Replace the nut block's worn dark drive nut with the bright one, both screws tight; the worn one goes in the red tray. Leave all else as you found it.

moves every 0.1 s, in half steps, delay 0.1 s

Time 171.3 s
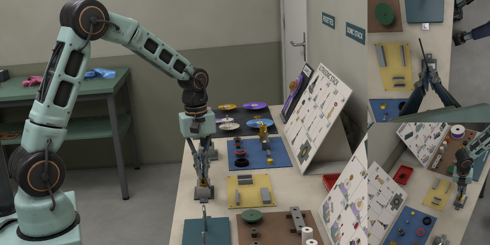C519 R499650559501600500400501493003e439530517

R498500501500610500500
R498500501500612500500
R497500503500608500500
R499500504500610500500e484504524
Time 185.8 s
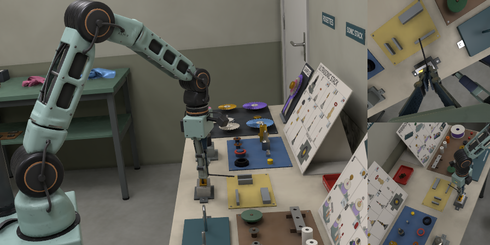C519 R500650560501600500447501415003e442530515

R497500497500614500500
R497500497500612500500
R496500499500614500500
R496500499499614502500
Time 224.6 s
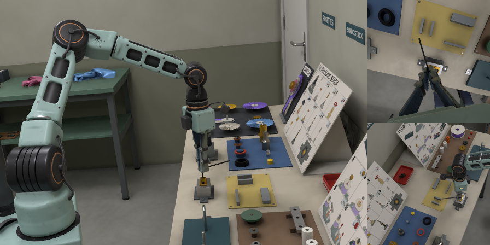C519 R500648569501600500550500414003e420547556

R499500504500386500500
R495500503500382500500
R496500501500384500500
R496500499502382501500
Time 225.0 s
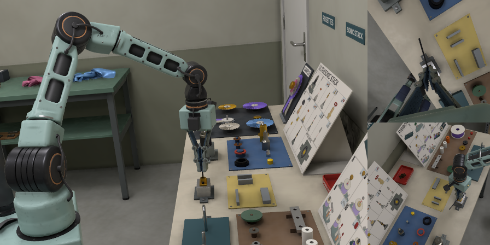C519 R500648569501600500598499479003e423541549

R496500499502380501500e516480469
R496498499500380500500
R496500499500382500500
R497500497500384500500
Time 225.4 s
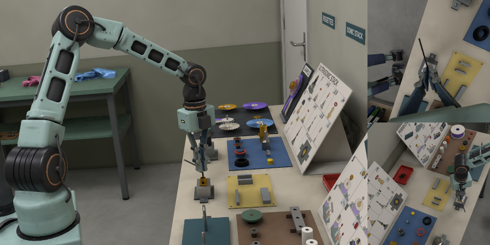C519 R499649569501600500570499572003e428535540

R499500496502382501500
R499498496500382500500
R499500496500382500500
R499500496500384500500
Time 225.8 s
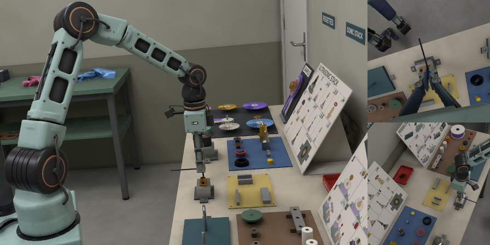C519 R498649568501600501500499600003e431533534

R501500496500380500500e515496479
R503500497499384502500
R502500499500382500500
R505500497500382500500
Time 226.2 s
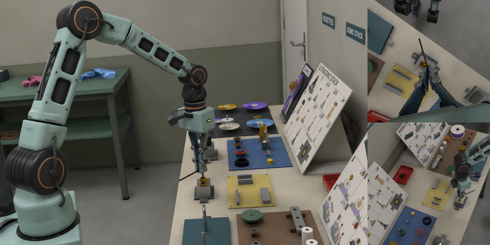C519 R499649567501600500422500562003e434532529

R503500497500382500500
R504500499500382500500
R504500501500382500500
R503500503500382500500e514502488
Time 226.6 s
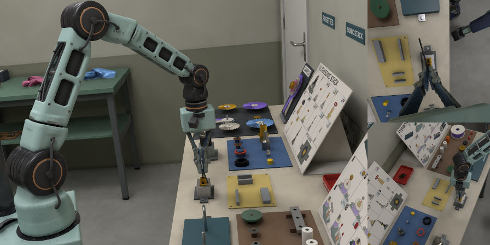C519 R500649567501600500402501479003e438532524

R503500503500380500500
R503500503500380500500
R503500503500382500500
R501500504500384500500
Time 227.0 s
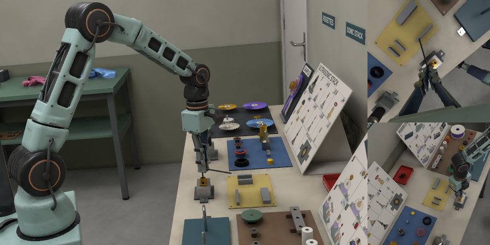C519 R500649567501600500455500410003e442532521

R501500504500386500500
R499502502500406500500
R499502502502436501500
R499502502502464501500
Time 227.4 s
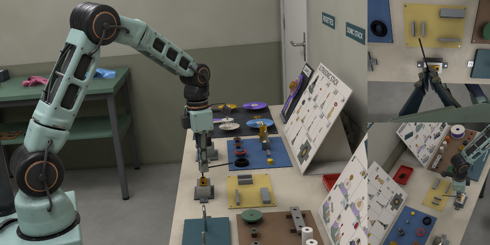C519 R500649568501600500529500404003e446533517

hold
hold
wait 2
R500502500
R500506500
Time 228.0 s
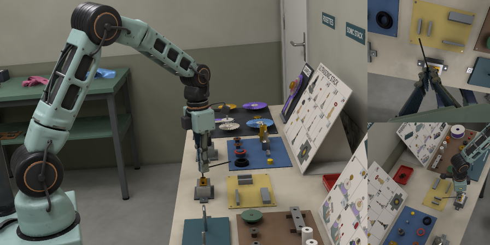C519 R500649568500600501538500408003e446533516

R500508500498504499500
R501506498500526500500e492500512
R501502498500554500500
R499502498500582500500
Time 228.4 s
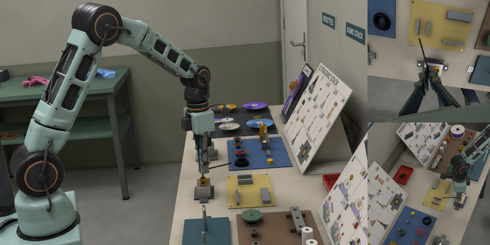C519 R500650568500600501525501403003e445533518

R499502496500604500500
R497502495500612500500
R497502497498614501500
R497502497498612501500
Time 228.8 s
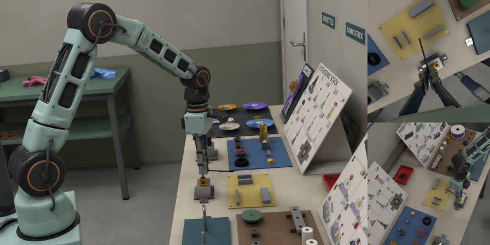C519 R500650567501600501451501413003e442532521

R497502497500614500500
R496502499500612500500
R496502499499614502500e482502526
R496502501499614502500
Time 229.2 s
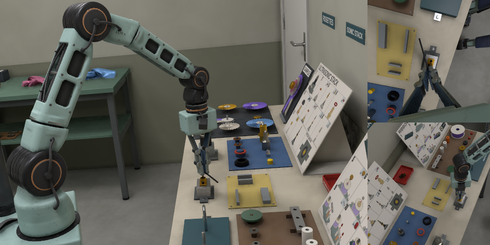C519 R500650567501600501405501469003e439532524

R496502501500612500500
R497502503500612500500
R497502503500614500500
R497502503500614500500
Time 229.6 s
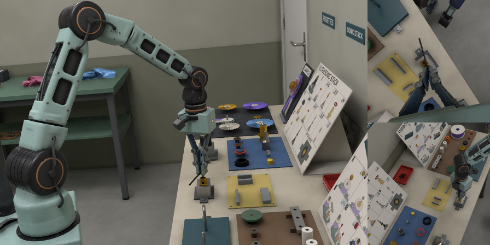C519 R499650567501600501414500551003e435532529

R499502504500612500500
R499502504500614500500e482510532
R501502504500612500500
R501502504500614500500
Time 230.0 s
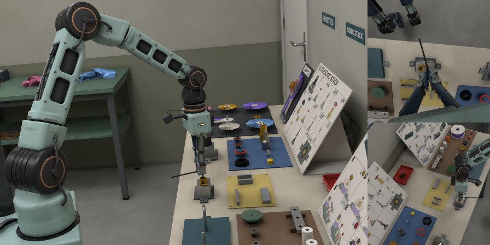C519 R498650568501600501482499598003e432533534

R503502505500614500500
R503502503500610500500
R503502503500614500500
R504502501500612500500e480520538
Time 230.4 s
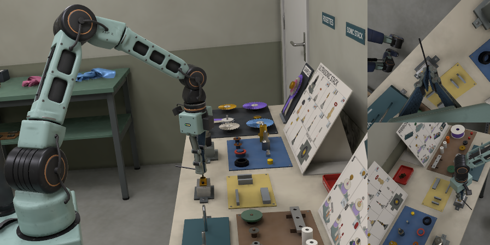C519 R499650569501600501563499578003e428536540

R504502501498614499500
R504502501498614499500
R504502499498614499500
R504502499500612500500
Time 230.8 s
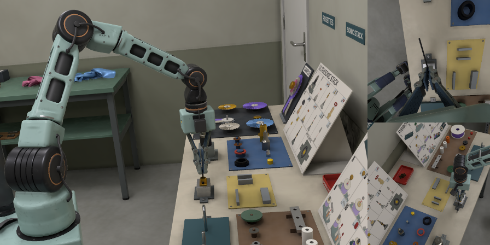C519 R499650569501600501600499504003e424540547

R503502497498612499500
R503502497498614499500
R503502497498608499500e483532537
R501502496500588500500
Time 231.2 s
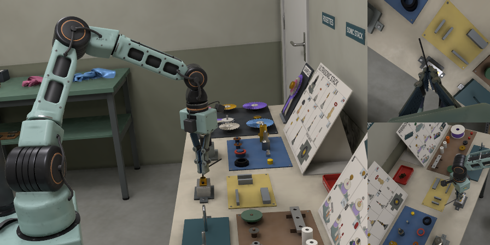C519 R500650569501600501569500428003e421545554

R501502498500564500500
R500502500498534499500
R500502500
hold
